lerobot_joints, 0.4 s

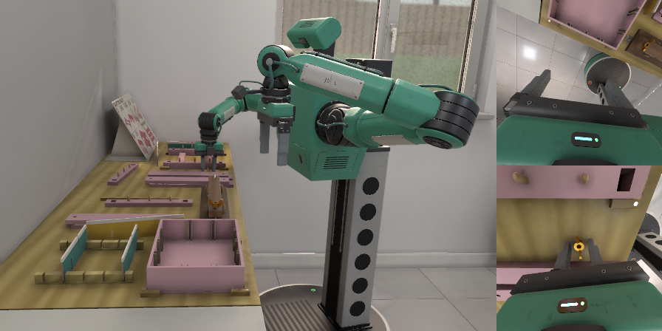R joints 68 84 -82 138 -103 82 -34, 359 -358 14, 0 0 -100, -100 2 0, 33. L joints 5 101 20 124 114 -104 38, 373 434 275, -1 0 -100, 0 -100 0, 110. Torso joints 519. Base. Camera 718 1371 506, -28 -92 -25, -96 28 4
{"right_j1.pos": 67.7, "right_j2.pos": 83.8, "right_j3.pos": -82.2, "right_j4.pos": 137.9, "right_j5.pos": -102.5, "right_j6.pos": 82.2, "right_j7.pos": -34.0, "right_grip.pos": 30, "left_j1.pos": 5.5, "left_j2.pos": 101.2, "left_j3.pos": 20.2, "left_j4.pos": 123.8, "left_j5.pos": 114.4, "left_j6.pos": -104.5, "left_j7.pos": 38.4, "left_grip.pos": 100, "t1.pos": 519.0, "forward.pos": 0.0, "left.pos": 0.0, "turn_left.pos": 0.0}

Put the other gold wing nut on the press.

{"right_j1.pos": 67.8, "right_j2.pos": 83.6, "right_j3.pos": -82.1, "right_j4.pos": 137.7, "right_j5.pos": -102.4, "right_j6.pos": 82.4, "right_j7.pos": -34.0, "right_grip.pos": 15, "left_j1.pos": 5.4, "left_j2.pos": 101.3, "left_j3.pos": 20.2, "left_j4.pos": 123.7, "left_j5.pos": 114.5, "left_j6.pos": -104.4, "left_j7.pos": 38.4, "left_grip.pos": 65, "t1.pos": 518.9, "forward.pos": 0.0, "left.pos": 0.0, "turn_left.pos": 0.0}
